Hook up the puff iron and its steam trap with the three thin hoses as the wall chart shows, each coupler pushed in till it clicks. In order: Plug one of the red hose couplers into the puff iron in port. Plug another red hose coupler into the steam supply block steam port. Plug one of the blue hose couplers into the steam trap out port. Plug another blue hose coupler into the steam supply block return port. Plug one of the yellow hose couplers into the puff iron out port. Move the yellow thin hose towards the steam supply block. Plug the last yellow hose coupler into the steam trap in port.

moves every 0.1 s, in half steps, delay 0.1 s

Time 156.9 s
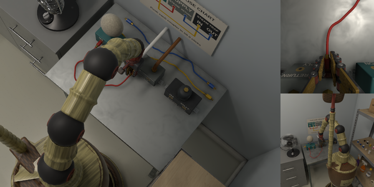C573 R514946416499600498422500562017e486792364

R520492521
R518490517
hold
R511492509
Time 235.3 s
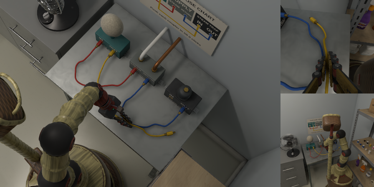C573 R509948354554579471453500412008e450815309

hold
hold
hold
hold
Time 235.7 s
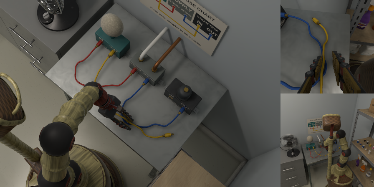C573 R509948354554579471453500412039e450815309

hold
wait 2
R499486497
R502472497
R506450494
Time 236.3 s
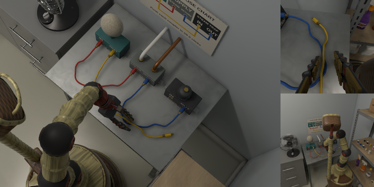C573 R509946354554579471453500412039e450814307

R513438492501504498500
R525440488507522497500
R537452484512542496500
R540468483518556495500
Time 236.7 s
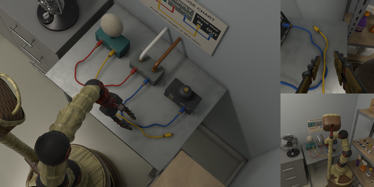C573 R512936353553579470448502415039e448812301

R534480484522564493500
R531488482522568493500
R531492482522568493500
R532496485522566493500
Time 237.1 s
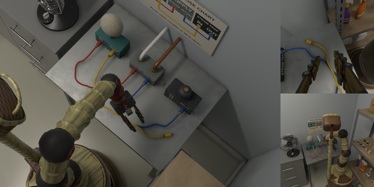C573 R520931349537584460413517454039e453812304

R532498485522566493500
R532498485523566491500
R532498485523566491500
R532498485522566493500
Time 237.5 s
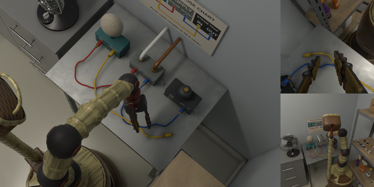C573 R527931347521589460403525504039e458813307

R532500485523566494500
R533500486523566494500
R533498486522566493500
R532498485522566493500
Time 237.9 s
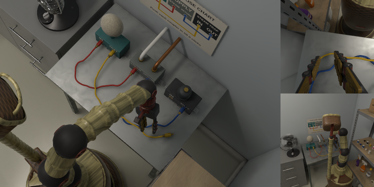C573 R534932344507595469419524554039e462814306

R532500485522566493500
R533500486522566493500
R533500486522566493500
R535500487524568492500
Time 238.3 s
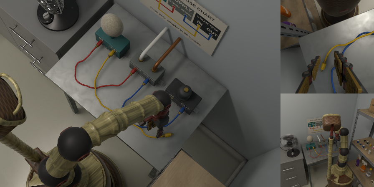C573 R542932342499599483457515589039e465814304

R539504485522564493500
R544510481518552495500
R545516482512538496500
R529520488507520497500
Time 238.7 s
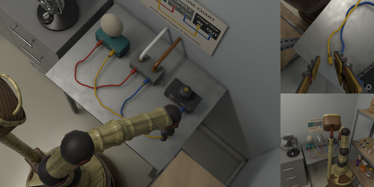C573 R551934338499600498499502600039e469815302

R511516495
R499508497
hold
hold
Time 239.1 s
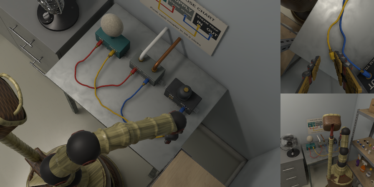C573 R554937337500600500504500600039e471815302

hold
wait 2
R497498501
hold
R497498501
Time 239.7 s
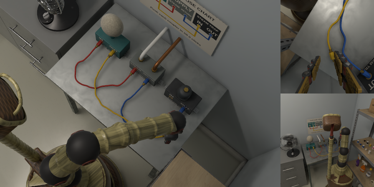C573 R553938337500600500504500600039e471815302

hold
hold
R499506504500494500500
R499520512500486500500
R502540516500474500500
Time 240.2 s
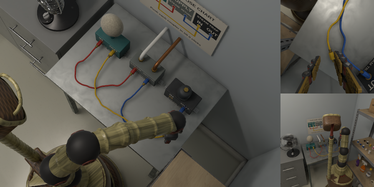C573 R553939338500600500501500600039e472816303

R503554517501466498500
R501554510501474498500
R498544503
R497530498
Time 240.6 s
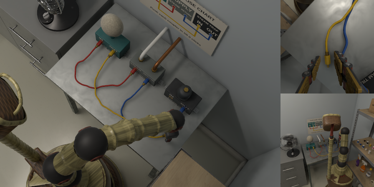C573 R554950341500600500482500598039e478819307

R497518498500500500461
R498508499
hold
hold
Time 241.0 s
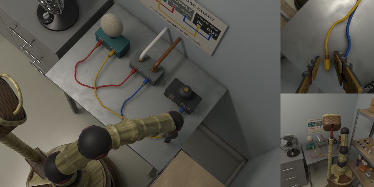C573 R554954341500600500482500598039e480820307

hold
hold
hold
hold
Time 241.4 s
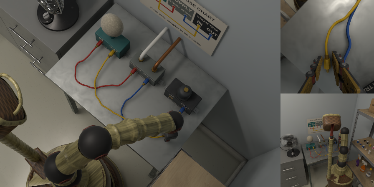C573 R554954341500600500482500598019e480820307

hold
hold
hold
hold
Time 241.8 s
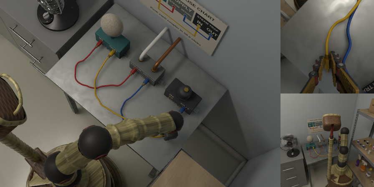C573 R554954341500600500482500598017e480820307

R498486499
R498472499
R497450501501496498500
R497434505500492500500
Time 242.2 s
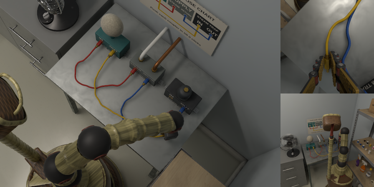C573 R554951341500600500482500598017e477818306

R496428514500482500500
R492436526501470503500
R489448538501464503500
R485464548500464500500
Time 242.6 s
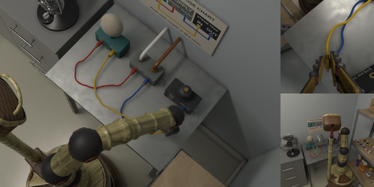C573 R553938344500600500469500595017e472816305

R479480563500462500500
R476494573502458501500
R481510576502454501500
R490522573502456501500
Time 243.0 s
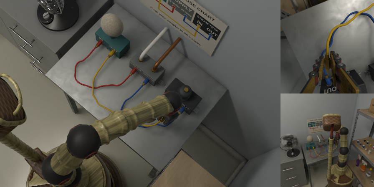C573 R549934357500600499443501582017e471816308

R500532565502468501500
R509538554503480499500
R513536538503490499500
R515528524503496499500
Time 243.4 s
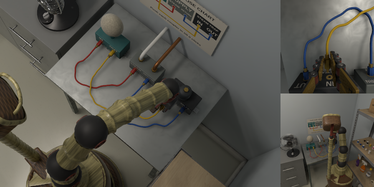C573 R549942373500600499424500565017e479821318

R513518513
R507512507
R503504502
hold
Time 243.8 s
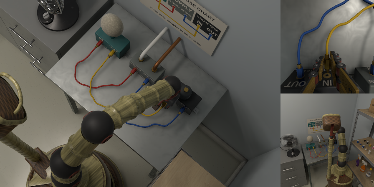C573 R552946376500600500423500564017e482822320

hold
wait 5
R507496500500498500500
R514496504
R514496507
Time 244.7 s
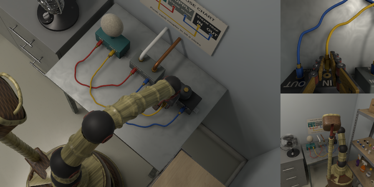C573 R553946377500600500423500564017e483823321

R509496508
R504496505
hold
R503498502
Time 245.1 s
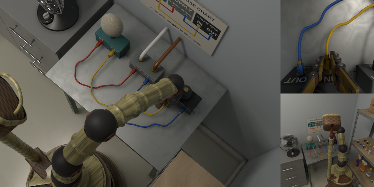C573 R554946378500600500423500564017e484824322

hold
R502500504
R504502505
R506500506
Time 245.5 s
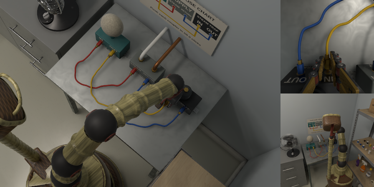C573 R554946378500600500423500564017e484824322

R507498507
hold
hold
hold
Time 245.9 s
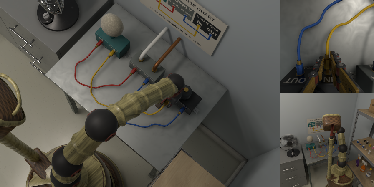C573 R554946378499600499423500564017e485824323

R500494500
R496492495
R496490495
R499490497
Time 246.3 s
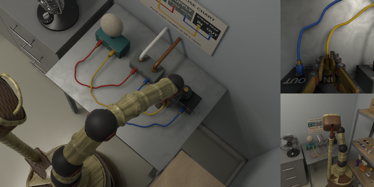C573 R554946378500600500423500564017e484824322

R502494501
R503496502
R502498504
R502500504
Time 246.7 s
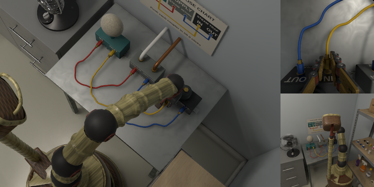C573 R554946378500600500423500564017e484824322

hold
R504502505
hold
R504500505
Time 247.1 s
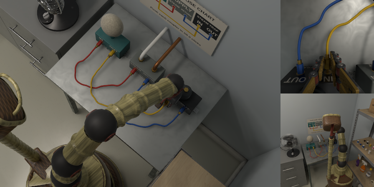C573 R554946378499600499423500564017e485824323

hold
hold
R504494505
R504492505
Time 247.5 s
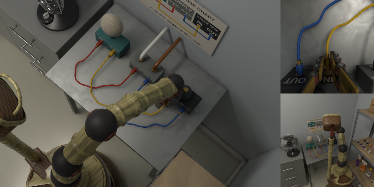C573 R554947378499600499423500564017e485824323

hold
R506490506
hold
R506492506
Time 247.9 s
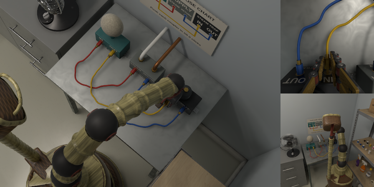C573 R554947378499600499423500564017e485824323

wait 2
R500496500502496497500
R496498495504494498500
hold
R498496499500498500500
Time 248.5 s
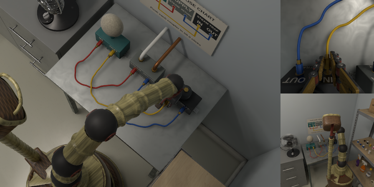C573 R554947378500600500421500562017e484824322

R503496502
R502496504
R503498502
R502500504
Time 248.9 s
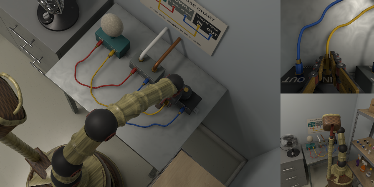C573 R554947378500600500421500561017e484824323

hold
R502500504
R503500502
R503500502
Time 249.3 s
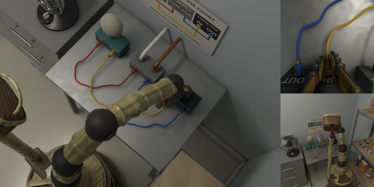C573 R555948379500600500421500561017e485824323

hold
R504498501
R504496501
R504492501
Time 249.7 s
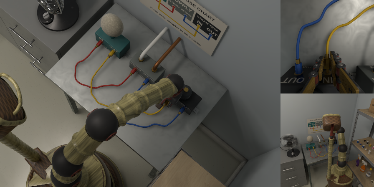C573 R555948379500600500421500561017e485825323

R504490501
hold
R503490502
R503492502
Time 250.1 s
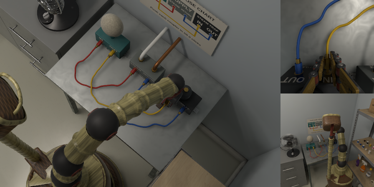C573 R555948379499600499421500561017e485825323

R503494502
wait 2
R507492504
R507492507
R509488508
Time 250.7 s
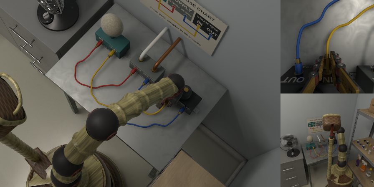C573 R555948379499600499421500561017e485825324

R511486509
R514484514
R518484519
R522484522
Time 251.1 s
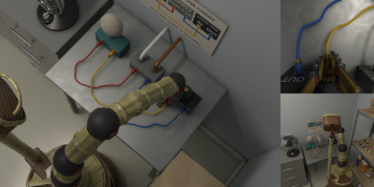C573 R555947379498600498421500561017e486826324

R524484526
R526484527
R526484529
R524488526
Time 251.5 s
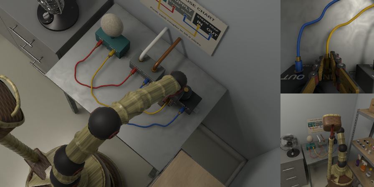C573 R556947380497600497421499561017e488827326

hold
R517490518
R511492509
R507494504
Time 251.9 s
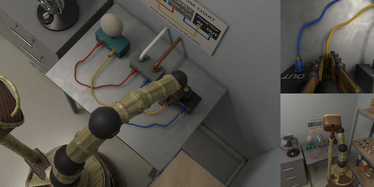C573 R556947380497600497421499561017e488827326

R503494499
hold
hold
R503494499
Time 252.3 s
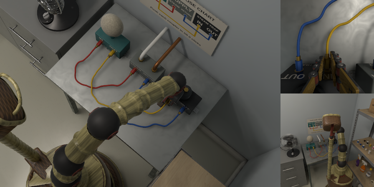C573 R556947380499600499421500561017e486825324

R501494498
R503492499
R503488502
R507488507
